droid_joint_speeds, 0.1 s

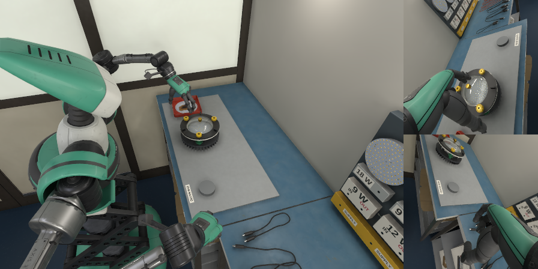R joints 99 116 -75 125 120 -68 -36, 362 -381 956, 1 0 -100, 71 70 1, 30, tips 16 16 107, 16 78 107, 6 43 74, -10 40 66, -21 39 60. L joints 138 83 -107 127 106 -66 -2, 434 214 990, 0 2 -100, -67 74 1, 96, tips 15 12 123, 24 -106 124, 6 -106 125, -10 -40 66, -21 -39 59. Torso joints 169. Base. Camera 296 -664 1605, 19 72 -67, 96 -27 -1

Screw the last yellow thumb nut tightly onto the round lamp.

[0.00, 0.00, 0.00, 0.00, 0.00, 0.00, 0.00, 0.69, 0.000, 0.000, 0.000, 0.000, 0.000, 0.000, 0.000, 0.000, 0.000, 0.000, 0.000, 0.000, 0.000, 0.000, 0.000, 0.08, -0.06, 0.14, 0.38, -0.76, -0.27, 1.72, 0.00, 0.000, 0.000, 0.000, 0.000, 0.000, 0.000, 0.000, 0.000, 0.000, 0.000, 0.000, 0.000, 0.000, 0.000, 0.000, 0.000, 0.000, 0.000, 0.00]
